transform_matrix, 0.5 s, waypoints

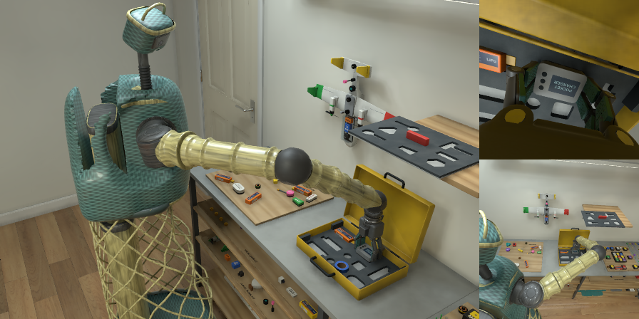R 837 -419 37, 0 -1 -100, 33 -94 1, 78. Base. Camera 80 -1703 1188, 17 87 -46, 98 -20 -2
matrix: 0.943 0.332 -0.001 0.837 0.332 -0.943 -0.006 -0.419 -0.003 0.005 -1.000 0.037; gripper: 0.078
base: 0.000 0.000 0.000

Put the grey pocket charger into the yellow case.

matrix: 0.943 0.332 0.001 0.837 0.332 -0.943 -0.012 -0.419 -0.003 0.012 -1.000 0.035; gripper: 0.090
